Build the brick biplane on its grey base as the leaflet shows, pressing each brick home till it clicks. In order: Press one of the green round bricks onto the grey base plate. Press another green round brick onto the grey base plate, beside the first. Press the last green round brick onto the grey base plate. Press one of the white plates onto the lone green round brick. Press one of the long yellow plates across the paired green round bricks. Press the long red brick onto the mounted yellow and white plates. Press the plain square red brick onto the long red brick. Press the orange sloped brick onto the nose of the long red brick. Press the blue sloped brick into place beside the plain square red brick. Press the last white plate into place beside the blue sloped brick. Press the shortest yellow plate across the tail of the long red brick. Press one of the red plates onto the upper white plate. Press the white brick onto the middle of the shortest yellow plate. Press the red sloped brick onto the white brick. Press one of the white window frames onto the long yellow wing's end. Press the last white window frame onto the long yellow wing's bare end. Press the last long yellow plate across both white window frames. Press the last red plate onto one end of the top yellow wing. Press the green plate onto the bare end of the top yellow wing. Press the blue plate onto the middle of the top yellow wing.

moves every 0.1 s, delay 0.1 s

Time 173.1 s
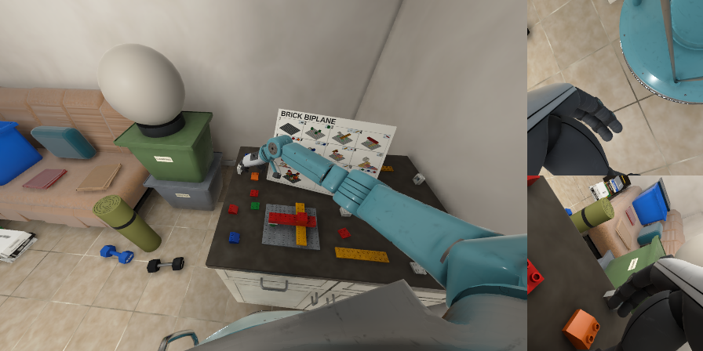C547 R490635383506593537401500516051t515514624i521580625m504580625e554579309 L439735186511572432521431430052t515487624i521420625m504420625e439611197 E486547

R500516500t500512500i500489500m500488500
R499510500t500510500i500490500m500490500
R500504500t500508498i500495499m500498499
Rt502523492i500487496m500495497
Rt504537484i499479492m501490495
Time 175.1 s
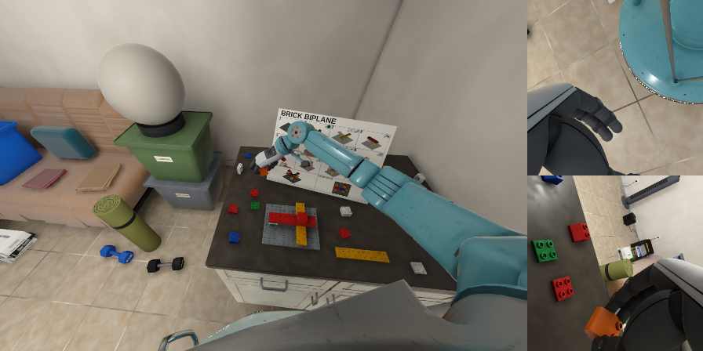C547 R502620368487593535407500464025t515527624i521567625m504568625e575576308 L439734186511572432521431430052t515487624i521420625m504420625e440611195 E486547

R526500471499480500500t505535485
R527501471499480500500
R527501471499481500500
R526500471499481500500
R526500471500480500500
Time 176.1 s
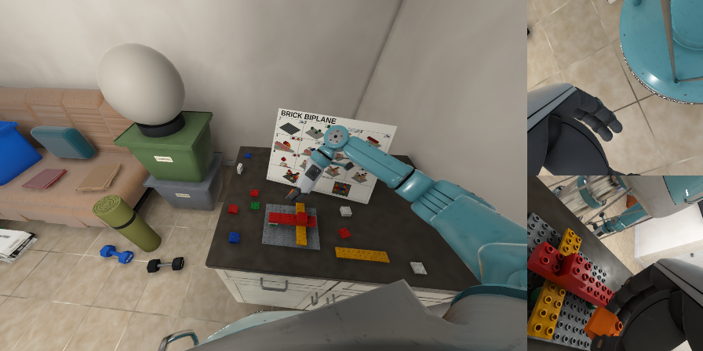C547 R529620337467593518453500412025t516527624i521567625m504567625e598575297 L439734185511572432521431430052t515487624i521420625m504420625e440611195 E486547

R525501472500481500500e517492491
R524504473500481500500
R519514479499482500500
R512521487499485500500
R506516494
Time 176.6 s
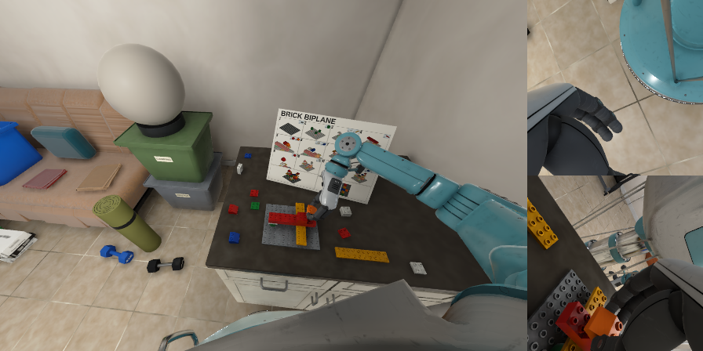C547 R541624324463593506485500401025t516527624i521567625m504567625e603574294 L439734186511572432521431430052t515487624i521420625m504420625e439611196 E486547

R502506498500497499500
hold
hold
Rt503535485m501488496
hold
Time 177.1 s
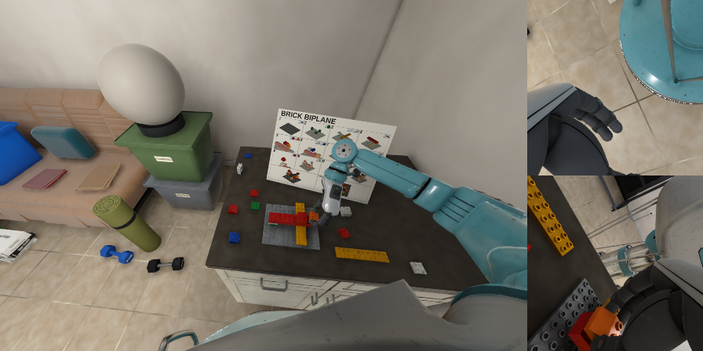C547 R542627323463593504490500400025t516527624i521567625m504567625e603575293 L439734186511572432521431430052t515487624i521420625m504420625e440611196 E486547

R499500500
hold
hold
hold
R497501501t503534486
R495503501500499500500
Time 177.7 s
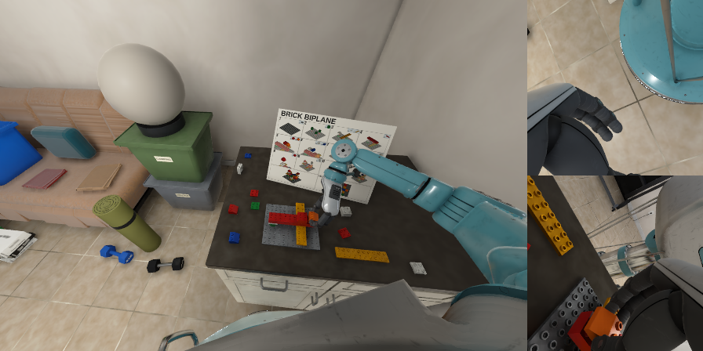C547 R541627323463593504490500401025t516527624i521567625m504568625e602575294 L439734186511572432521431430052t515487624i521420625m504420625e439611196 E486547

R496503500
R498502499
R500503499
R500504500i499477491
R500503500t504534486
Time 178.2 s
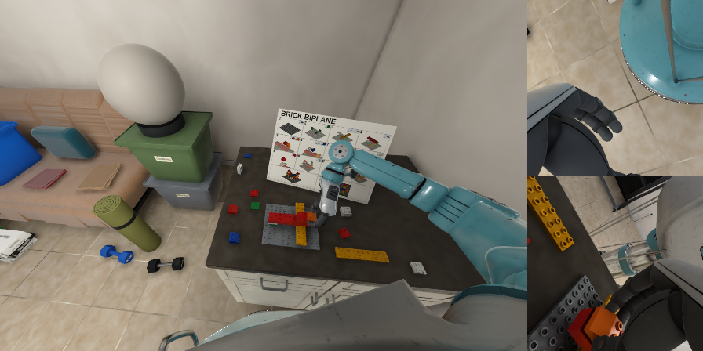C547 R540628323463593503491500400025t515527624i521567625m504568625e601576294 L439734186511572432521431430052t515487624i521420625m504420625e439611196 E486547

hold
hold
R500505500
R499507501
R499509501
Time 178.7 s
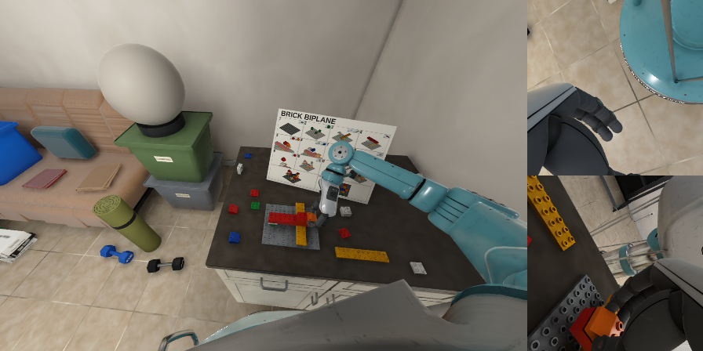C547 R540629323463593503491500400025t516527624i521567625m504568625e601576294 L439734186511572432521431430052t515487624i521420625m504420625e439611196 E486547

R498510501
R498511500
R498513500t504536485
R498514501500500500500t504537484i499476492m500487496
Rt504537483i499476491
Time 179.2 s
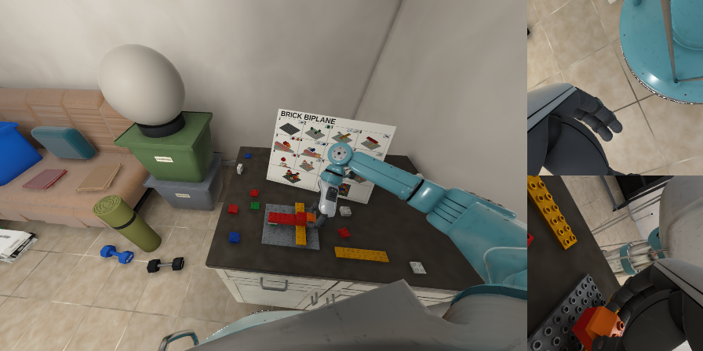C547 R540630324463593504491500400025t515527624i521567624m504567624e601577294 L439735186511573432521431430052t515487624i521420625m504420625e439611197 E486547

Ri499475491
Ri498475491
R498512500t503529489i498481494m501490497
R499506500t501510498i499493499m500496499
R499501501500500500500t501500500i501500500m500501500
R499500501t501499500i501501500m500501500
R500499501t500499500i501502500m500502500
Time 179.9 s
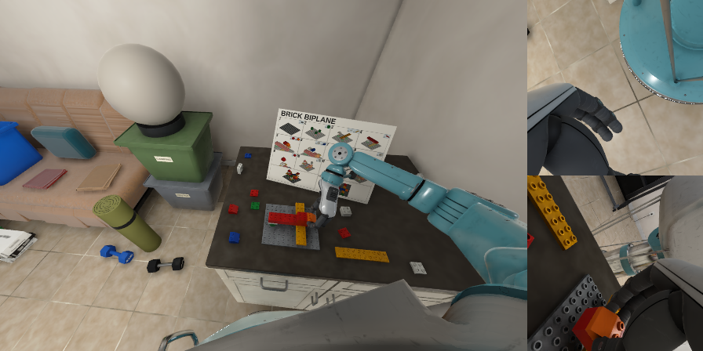C547 R540629323462593503491500400028t515526624i522569625m504569625e601576294 L439734186511572432521431430052t515487624i521420625m504420625e440611196 E486547

R500491500t500498500i500502500m500502500
R498482500t500494500i500506500m500506500
R485478498500500498500t500487500i500512500m500511500
R470481495500499495500t500489500i500510500m500509500
R456489493499499493500t500493500i499505500
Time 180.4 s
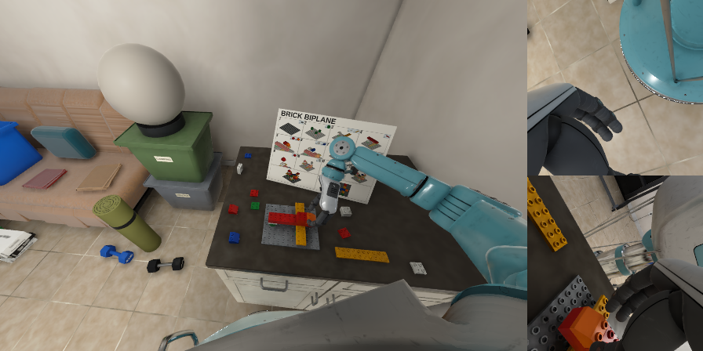C547 R536622323464593504491500400046t515517624i522578625m504577625e598576297 L439734186511572432521431430052t515487624i521420625m504420625e439611196 E486547

R449496492499499492500
R446499491499499492500
R446500491499499492500e452504519
R446500491499499492500
R447500491500498492500
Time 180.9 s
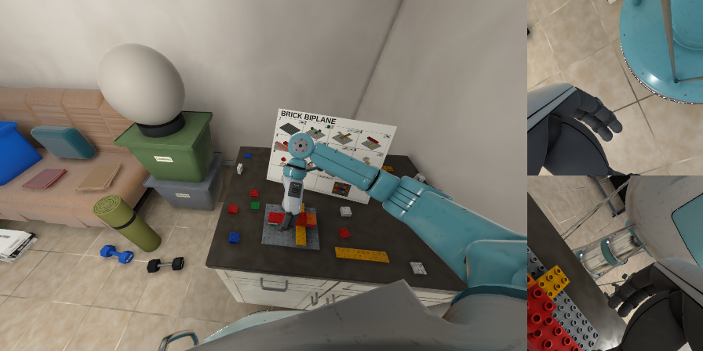C547 R510620318478598501493500400053t515513624i521580625m504580625e574579307 L439734186511572432521431430052t515487624i521420625m504420625e440611196 E486547

R447500491500498492500
R447501491500499493500
R448509491500499493500e445486506
R453519492500499493500e447481504
R466529495500499493500e453489496
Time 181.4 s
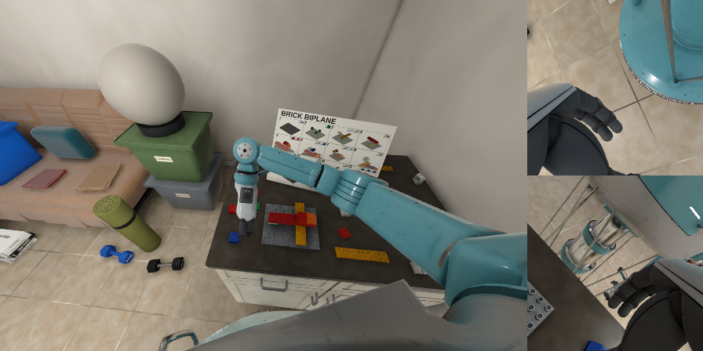C547 R485622313491600500496500400053t515513624i521580625m504580625e550576310 L439734186511572432521431430052t515487624i521420625m504420625e440611196 E486547

R479534497500499494500e462500489
R490524498e479503491
R497509500
hold
hold
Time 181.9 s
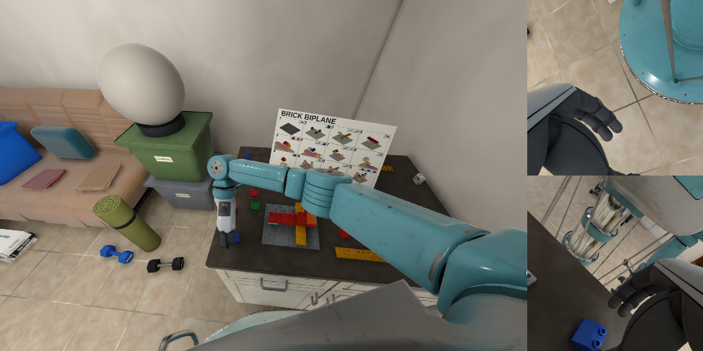C547 R475634312500600500497500400053t515513624i521580625m504580625e533574307 L439734186511572432521431430052t515487624i521420625m504420625e440611196 E486547

R501509500500501500500t500503500i500497500m500498500
R501518499t500509500i500492500m500492500
R500520499t500512500i500488500m500488500e495503496
R500516500t500511500i500488500m500488500e495499498
R500510501t500510500i500490500m500489500e497498500
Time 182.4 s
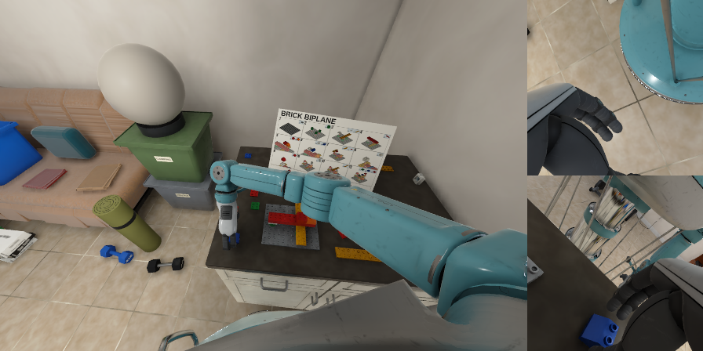C547 R475640312500600500496500400035t515521624i521571625m504572625e532575306 L439734186511572432521431430052t515487624i521420625m504420625e439611196 E486547

Rt500508500i500496500m500495500e499499500
Rt500504499i500496499m501499499
Rt502520494i499487495m501494497
R500501500t503533486i499477491m501489495
Rt504537484i499475490m500487495
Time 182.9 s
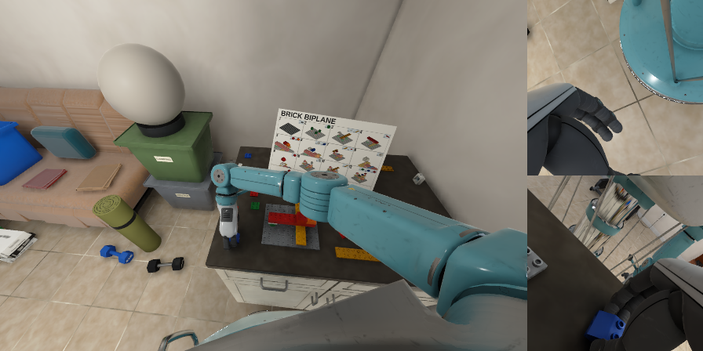C547 R475642312500600500496500400027t515525624i521567625m504568625e531575306 L439734186511572432521431430052t515487624i521420625m504420625e440611196 E486547

Rt504538484i499474490m500486495
Rt504537484
R500499500500501500500m501486495
R500493500500506500500
R500486500500511500500
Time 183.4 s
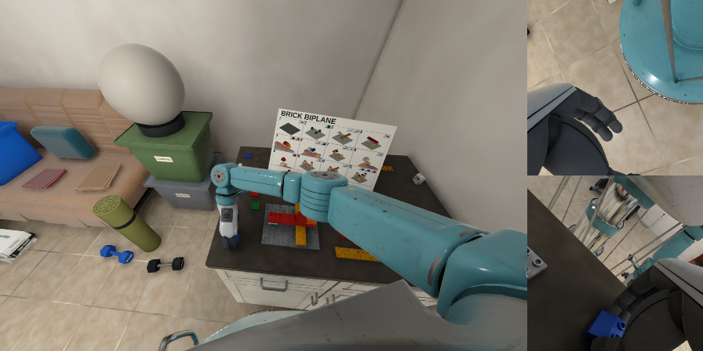C547 R475642312500600500495500400025t516526624i516566625m504566625e533575306 L439734186511572432521431430052t515487624i521420625m504420625e440611196 E486547

R501484500500516500500t503535485m501488496
R502486501500518500500t502534486i504475491m501489496
R503488501500519500500t502533486
R504488501500519500500t501532487i502476491
R505488501499520501500t501531488i498479492
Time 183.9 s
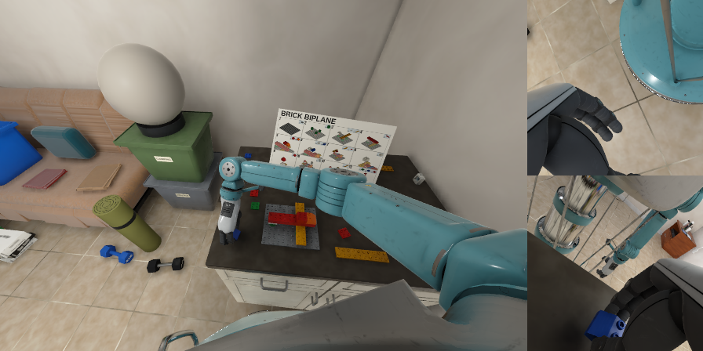C547 R476634312500600501465501406026t515526624i523565625m505567625e546576309 L439734186511572432521431430052t515487624i521420625m504420625e440611196 E486547

R506489502499520501500t503530489i498481493m499489496
R507490502500519500500
R507490502500519500500
R508491502500519500500t503529490m501490496
R510491503500519500500e527498500
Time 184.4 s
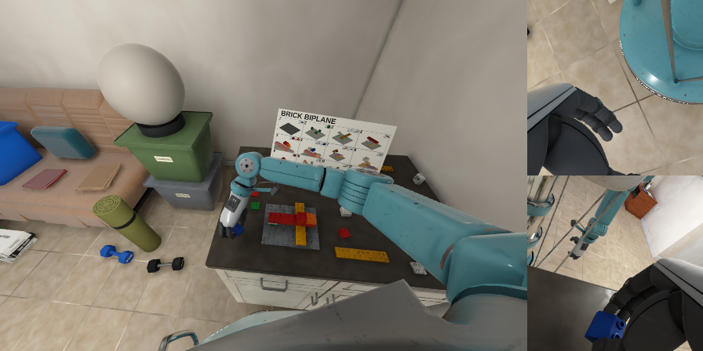C547 R479629313500600500437500422026t514526624i522565625m503567625e557577310 L439734186511572432521431430052t515487624i521420625m504420625e440611196 E486547

R510492503500519500500t503528490i499482494e527497499
R510493503499519500500e526498498
R511494502499519500500
R511494502500519500500t504530489i498480493m500489496
R511495503500520500500t504531489
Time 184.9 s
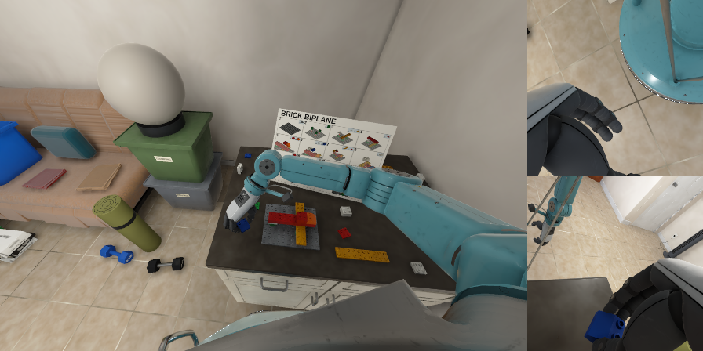C547 R484625314500600500414500449026t514526624i522566625m505567625e571576309 L439734185511572432521431430052t515487624i521420625m504420625e440611196 E486547

R512496503500520500500
R512497504500519500500
R512497503500519500500
R512498503500519500500
R512499503500519500500
